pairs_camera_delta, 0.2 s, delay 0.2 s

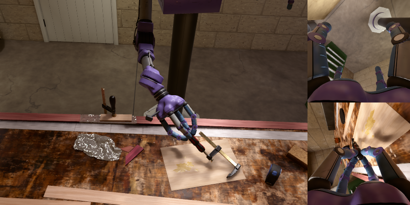R 142 129 1114, 57 82 -8, 24 -7 97, 17, tips 0 -16 177, 20 2 179, 0 20 179, -17 1 177. L 624 -531 1377, -4 72 69, -99 8 -14, 195, tips 0 110 179, 110 0 179, 0 -110 179, -110 0 179. Camera 942, 4 -72 -69

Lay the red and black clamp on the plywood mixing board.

R: position x=-9 y=+22 z=+33 rotation rx=+0.5 ry=-0.3 rz=+0.2 grip=-15 thumb thumb_x=-1 thumb_y=+20 thumb_z=-13 index index_x=-33 index_y=-3 index_z=-24 middle middle_x=-2 middle_y=-35 middle_z=-26 ring ring_x=+27 ring_y=+4 ring_z=-19 | L: position x=+0 y=+0 z=+0
